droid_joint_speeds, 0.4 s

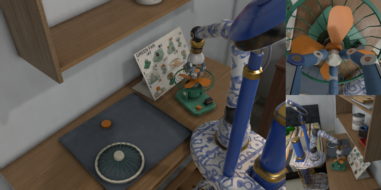R joints 42 15 29 108 -8 59 165, 450 -113 184, 0 1 -100, -99 -10 0, 24, tips 0 -20 146, 17 11 146, -18 10 146. Torso joints 525. Base. Camera -499 849 1190, 64 -41 -65, -58 -82 -4

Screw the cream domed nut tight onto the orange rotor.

[0.03, 0.00, 0.05, 0.00, -0.02, 0.00, -0.34, 0.79, 0.000, -0.015, 0.004, 0.018, 0.009, 0.006, -0.018, 0.011, 0.006, 0.000, 0.000, 0.000, 0.000]
